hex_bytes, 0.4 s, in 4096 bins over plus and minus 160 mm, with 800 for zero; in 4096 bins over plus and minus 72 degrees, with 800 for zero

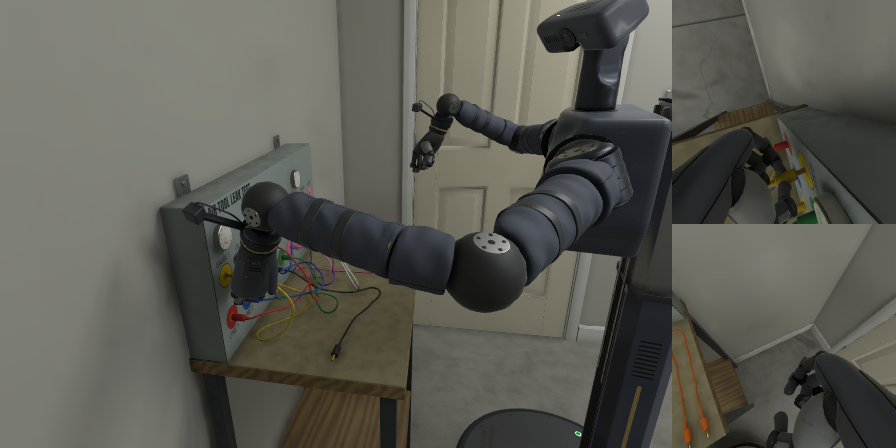R 262 319 1298, -14 85 -50, -40 42 82, 11, tips 17 28 106, 17 66 108, 6 43 74, -10 40 66, -22 39 60. L -193 353 681, -29 44 85, 12 -87 49, 0, tips 18 -36 106, 18 -58 108, 6 -45 63, -10 -43 56, -22 -42 51. Base. Camera 1369, -2 35 94, 100 5 0

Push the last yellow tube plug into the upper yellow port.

800800800800800800E3280080080080080080080080080080080080080080080087480D7F285B8FD783FEA8008008008008008008008008008008008008008008008018007FF
